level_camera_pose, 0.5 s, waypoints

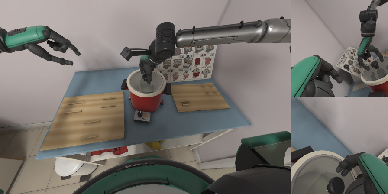R 7 302 362, 1 100 1, -31 -1 95, 60, tips 15 9 124, 24 84 125, 7 85 125, -10 40 66, -21 40 59. L -254 184 319, 51 81 29, -71 59 -38, 17, tips 15 -25 124, 15 -69 125, 7 -44 74, -10 -40 66, -22 -39 59. Base. Head -9 48. Camera 509, 1 79 62, 100 -1 0
R502576340501600501469499595060t500500500i500500500m500500500r500500500l500500500 L436546330551581529429559462017t500500500i500500500m500500500r500500500l500500500 B500500500 E500500

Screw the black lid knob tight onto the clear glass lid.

R510567341494600506458493590060m500501500l500499501 L436546330551581529429559462016
